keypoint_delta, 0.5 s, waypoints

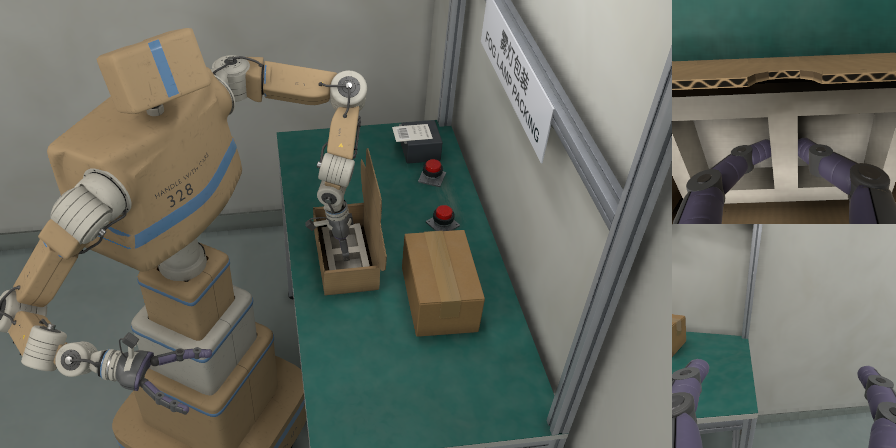R -285 1252 870, 98 7 -17, -15 -15 -98, 126, tips 0 -74 146, 0 74 147. L 15 1509 1465, 14 99 3, -14 -1 99, 16, tips 0 17 146, 0 -16 146. Base. Camera 2340, 0 69 72, 100 1 0

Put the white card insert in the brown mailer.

R500500500500500500500500500 L499501500500500505501500495t500504500i500497500
